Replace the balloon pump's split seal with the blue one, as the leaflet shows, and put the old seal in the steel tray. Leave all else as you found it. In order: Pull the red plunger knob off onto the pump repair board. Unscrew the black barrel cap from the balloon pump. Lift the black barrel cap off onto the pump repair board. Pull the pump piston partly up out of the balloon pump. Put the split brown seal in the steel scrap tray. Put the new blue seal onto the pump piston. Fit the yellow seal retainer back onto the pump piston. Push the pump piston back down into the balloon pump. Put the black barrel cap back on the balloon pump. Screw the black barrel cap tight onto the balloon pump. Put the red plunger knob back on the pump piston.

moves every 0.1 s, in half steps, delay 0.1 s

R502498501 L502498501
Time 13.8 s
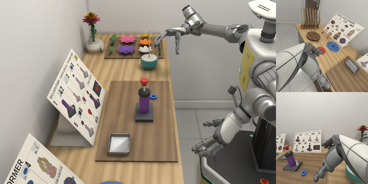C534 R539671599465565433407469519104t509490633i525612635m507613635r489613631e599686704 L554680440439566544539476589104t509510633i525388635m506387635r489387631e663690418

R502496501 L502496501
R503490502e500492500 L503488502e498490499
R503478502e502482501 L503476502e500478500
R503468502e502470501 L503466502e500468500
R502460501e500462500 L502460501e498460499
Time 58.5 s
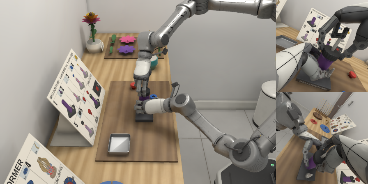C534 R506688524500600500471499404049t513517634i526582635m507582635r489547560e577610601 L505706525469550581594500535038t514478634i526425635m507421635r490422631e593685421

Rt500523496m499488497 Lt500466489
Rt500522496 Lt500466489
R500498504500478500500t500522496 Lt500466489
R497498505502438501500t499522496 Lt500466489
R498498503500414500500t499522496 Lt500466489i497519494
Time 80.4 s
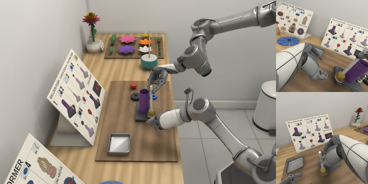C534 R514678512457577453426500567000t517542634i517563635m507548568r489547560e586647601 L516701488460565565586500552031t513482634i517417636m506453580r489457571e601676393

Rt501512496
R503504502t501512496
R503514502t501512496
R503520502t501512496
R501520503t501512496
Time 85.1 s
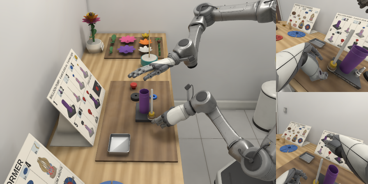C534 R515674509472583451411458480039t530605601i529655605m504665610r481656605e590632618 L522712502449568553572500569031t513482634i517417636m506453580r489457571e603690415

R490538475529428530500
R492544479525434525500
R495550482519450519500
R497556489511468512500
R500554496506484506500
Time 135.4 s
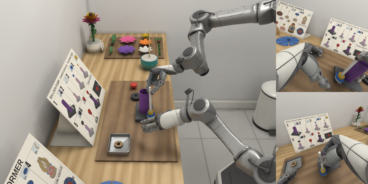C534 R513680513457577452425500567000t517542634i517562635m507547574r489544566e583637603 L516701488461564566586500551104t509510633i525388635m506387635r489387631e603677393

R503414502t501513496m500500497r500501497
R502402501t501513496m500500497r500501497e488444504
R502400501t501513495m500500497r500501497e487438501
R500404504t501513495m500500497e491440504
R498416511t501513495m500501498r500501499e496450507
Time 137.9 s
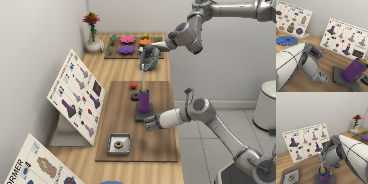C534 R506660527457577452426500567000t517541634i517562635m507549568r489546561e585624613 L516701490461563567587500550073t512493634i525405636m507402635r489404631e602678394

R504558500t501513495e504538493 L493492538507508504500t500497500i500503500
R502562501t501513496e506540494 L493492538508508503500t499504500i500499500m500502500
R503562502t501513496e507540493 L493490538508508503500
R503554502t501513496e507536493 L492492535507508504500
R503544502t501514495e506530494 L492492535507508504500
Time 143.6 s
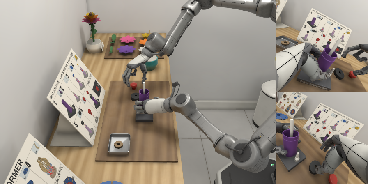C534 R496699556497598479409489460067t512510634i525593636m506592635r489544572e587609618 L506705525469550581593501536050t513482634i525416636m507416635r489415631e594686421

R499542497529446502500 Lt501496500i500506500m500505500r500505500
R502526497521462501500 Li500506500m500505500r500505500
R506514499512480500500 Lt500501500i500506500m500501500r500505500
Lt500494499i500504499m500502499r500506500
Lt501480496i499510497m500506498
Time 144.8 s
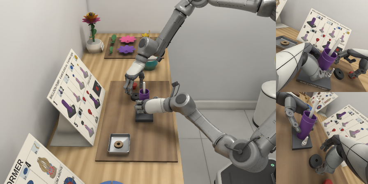C534 R496708556500600499430500429067t512510634i525593636m506593635r489544572e576602597 L505705525469550581594501535039t514478634i524423635m507421635r489423631e593686421

Lt503466489
Lt503466489
R504506500m500499500 L503500499t503465489
R503520502t500505500i500498500m500497500r500500499 L504504498t503466489
R503530502t500500499i500499500m500499500 L502508497t503466489
R503534502t500502500m500499500 L501510498t502466489
R503530499t500498500 L501512498t502466489
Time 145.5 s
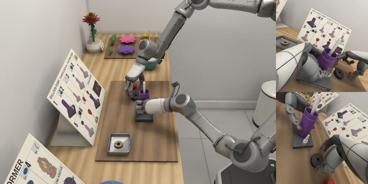C534 R496712557500600499430500429063t512512634i525592636m506591635r489544571e576606597 L506705525469550581594501535039t514478634i525423635m507421635r489423631e594686421

R503526499r500500501 Lt502466489
R501518498t501503500i500497500m500497500 Lt502466489
Rt501507500i500494500m500493500 Lt502466489
Rt502510500i500491500m500490500 Lt502466489
Rt501504500i500494500m500495500 Lt502466489
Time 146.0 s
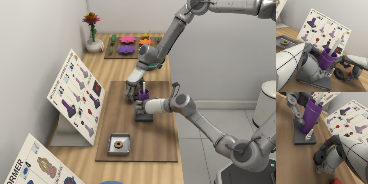C534 R496719557500600499430500429059t512513634i525589636m506589635r489544572e576612597 L506705525469550581594501535039t514478634i525423635m507421635r489423631e594686421

R502498501t500499500i500495500m501500500 Lt502466489
Rt500505499m500497499r500500499 Lt502466489
Rt501520497i499492499m500490498r500500497 Lt502466489
Rt503533492i499486497m499484496 Lt502466489
R500486500t503535491i498483496m500482495r500500497 Lt502466489
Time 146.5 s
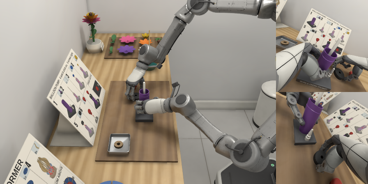C534 R496718557500600499430499429051t513517634i526583636m507584635r489544571e576612597 L506705525469550581594501535039t514478634i525423635m507421635r489423631e594686421

R500466500t503534491i498482496m500481495r500500497 Lt502466489
R503442499500492500500t503531492i498484497m500482495r500500497 Lt502466489
R503420499500478500500t502529493i499486497m499484496r500500497e499448494 Lt502466489
R501402498500464500500t502526495i499487498m499486497r500500497e501454498 Lt502466489
R501392498501454498500t501523495i499489498m500487497r500501497e503464499 Lt502466489
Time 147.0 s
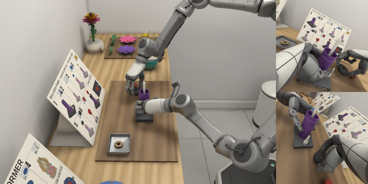C534 R496707557499600499436499424048t513518634i526582635m507584635r489544566e576602598 L505705525469550581594501535039t514478634i525423635m507421635r489423631e594686421

R503386499501448498500t501521496i499490498m500488497r500501497e502478501 Lt502466489
R502382501501446498500t501519497i499491499m500489498r500501497e502492501 Lt502466489
R504392493500446496500t501518497i499492499e496510488 Lt502466489
R509406478500446496500t501518497m500490498r500501498e485524472 Lt502466489
R517430454501446498500t501519497m500490497e479528458 Lt502466489
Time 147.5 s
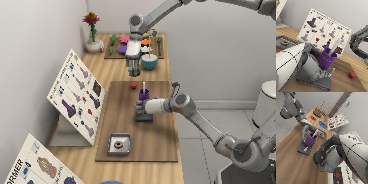C534 R496677556499600500477500403049t513517634i526582635m507584636r489545561e577595599 L506705525469550581594501535039t514478634i525423635m507421635r489423631e594686421

R525458433501450498500t501519497r499501499e476524445 Lt502466489
R531480418500454496500t501520497i499491499m500489497e475522430 Lt502466490
R530492410499456497500t501521496 Lt501466490
R530500415501460498500t501521496 Lt501466489
R527502423501466498500t501521496 Lt501466489
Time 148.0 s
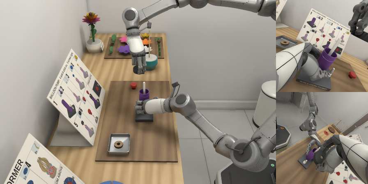C534 R502666538499600500523501403049t513517634i526582636m507584635r488546560e573598586 L505705525469550581594501535039t514478634i525424635m507421635r489423631e594686421

R522506443498474499500t501521496 Lt501466489
R513516468498484499500t501521496 Lt501466489
R507518488t502521496 Lt501466489
Rt502521496 Lt501466489
Rt502521496 Lt501466490i498520495
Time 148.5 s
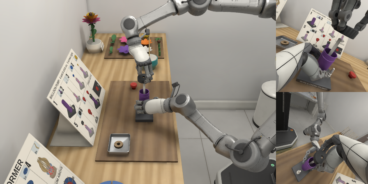C534 R506669525500600500542500409049t513518634i526582636m507584635r488546560e570602575 L505705525469550581594501535039t514478634i525424635m507421635r489423631e594686421

Rt502521496 Lt501466490
Rt502521496 Lt501466489
Rt502521496 Lt501466489
Rt502521496 Lt501466489
R501500503t502521496 Lt501466489
Rt502521496 Lt501466489
Rt502521496i498490498 Lt501466489
Rt502521496 Lt501466489
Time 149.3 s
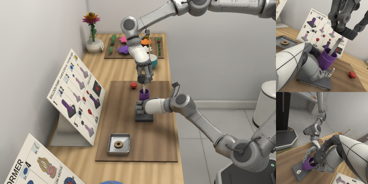C534 R506670525500600500542500409049t513518634i526582636m507584635r488546560e570603575 L505705525469550581594501535039t514478634i525424636m507421635r489423631e594686421

Rt502521496 Lt501466489
R504500500t502522496 Lt501466489
R506506502t502522496m499488497 Lt501466489
R508512503t502522496 Lt501466489
R506518502t502522496 Lt501466489
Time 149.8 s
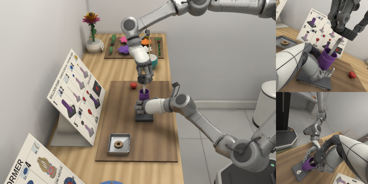C534 R506670525500600500542500409049t513518634i525582635m507584635r488546560e570603576 L505705525469550581594501535039t514478634i525424636m507421635r489423631e594686421

R504522500t502522496 Lt501466489
R502528501t502523496 Lt501466489
R502534501t502523496 Lt501466489
R502538501t502523496 Lt501466489
R500536500t502522496 Lt501466489
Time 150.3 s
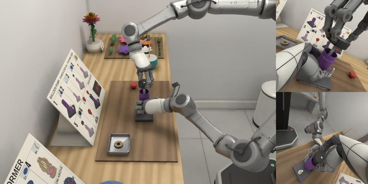C534 R507677525500600500542500409049t513518634i525582635m506584635r488546560e570607575 L505705525469550581594501535039t514478634i525424636m507421635r489423631e594686421

R503532499t502522496 Lt501466489
R503524499t502522496 Lt501466489
R502518501t502522496 Lt501466489
R503516502t502522496 Lt501466489
R503510502t502522496 Lt501466489
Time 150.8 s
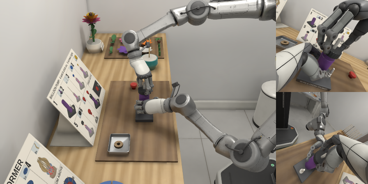C534 R506685525500600500542500409049t513518634i525582635m506584635r488546560e570614573 L505705525469550581594501535039t514478634i525424636m507421635r489423631e594686421

R502502501502504501500t502522496 Lt501466489i498520494
R502500501502526501500t501523496 Lt500466489r500506499
R502500501500554500500t501523496m500488497e507450564 Lt500466489
R502500501499580502500t501523495 Lt500466489
R501500498499598502500t501523495 Lt500466489
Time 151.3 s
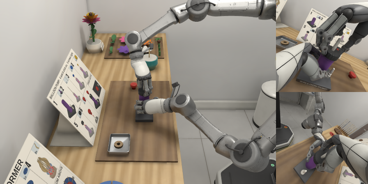C534 R506687525500600501523501403049t513518634i525582635m507583635r488546560e571608581 L505705525469550581594501535039t514478634i525424635m507421635r489423631e594686421

R501500498499606502500t501523495 Lt500466489
R501500498499606502500t501523495 Lt500466489
R500500496499606502500t501523495 Lt500466489
R500500496500606500500t501524495 Lt500466489
R499500497500600500500t501524495 Lt500466489
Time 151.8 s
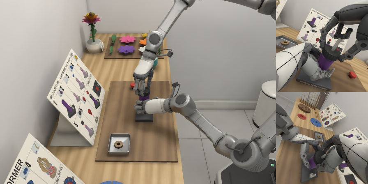C534 R506687524500600500434500425049t513517634i525581635m507583635r488546560e576587590 L505705525469550581593501535039t514478634i526424635m507421635r489423631e594686421

R498498496502596501500t501524495e504428370 Lt500466489
R497498498502598501500t501524495e506452371 Lt500466489
R497498501503604502500t501524496e505476380 Lt500466489
R496498502503606502500t501523496e499506412 Lt500466489
R498500503504606500500t501524496m500490498e487542454 Lt500466489
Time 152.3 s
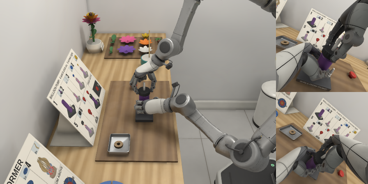C534 R505687524500600498400500509049t513516634i525581635m507582635r488546560e576570561 L505705525469550581594501535039t514478634i526424635m507421635r489423631e594686421

R501500503506608499500t501524496i500493499e476574485 Lt500466489
R501500503504608498500t501523496m500491498e475588480 Lt500466489
R502500501501600498500t501522496e478596479 Lt500466489
R503500502503590499500t501520497i499494499m500492498e484594473 Lt500466489
R505502503501562498500t500508499i499497499m500496499 Lt500466489
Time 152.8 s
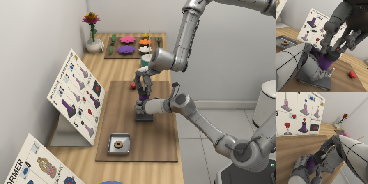C534 R505687524500600499451501587049t513517634i526581635m507583636r488546560e571587555 L505705525469550581594501535039t514478634i526424635m507421635r489423631e594686421

R506502502501526498500t500499500i500499500m500499500 Lt500466489
Ri499500500m499500500 Lt500466489
R503502502500498500500t500499500i499500500 Lt500466489
R504502500500480500500t500499500i499500500m500501500 Lt500466489
R504500500500454500500t500498500i500501500m500502500 Lt500466489
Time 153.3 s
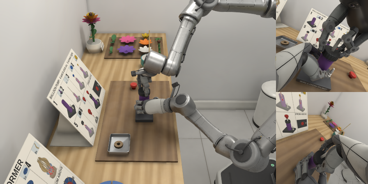C534 R505687525500600500477500597053t513515634i526583635m506584636r488546560e570594552 L505705525469550581594501535039t514478634i526424635m507421635r489423631e594686421

R502500501500426500500t499495500i501506500m501506500r500499502 Lt500466489
R501498503498406499500i501509500m500506500r500499505e505462571 Lt500466489
R502500501498398499500t500498500i500507500r501497507 Lt500466489
R503498499497396501500i499503500r501498507e510478589 Lt500466489
R503500502497394501500r501499506 Lt500466489
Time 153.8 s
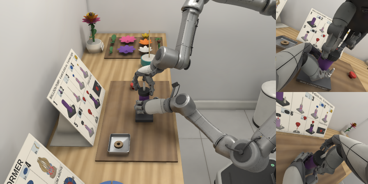C534 R505687525501600501419500559065t512510634i526591636m507590636r489545564e572585567 L505705525469550581594501535039t514478634i526424635m507421635r489423631e594686421

R503500502496394500500i500499500r500500504e515498592 Lt500466489
R502500504497394498500 Lt500466489
R502498504498394499500r500500501 Lt500466489
R501498503496396500500r500500501 Lt500466489
R501498503496394500500 Lt500466489
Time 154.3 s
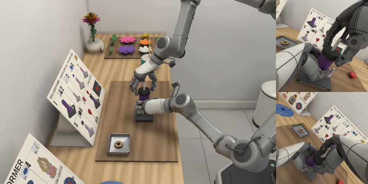C534 R506687524500600502406501465064t512511634i526591635m507591636r489543571e576583587 L505705525469550581594501535039t514478634i526424635m507421635r489423631e594686421

R499498502496394500500e491498459 Lt500466489
R498496499496396500500e483528456 Lt500466489
R500498500498394499500e479570470 Lt500466489
R501498503498394499500m500499500e475608475 Lt500466489
R501500506501400498500t501504500i500496500m500495500e479628466 Lt500466489r501506499
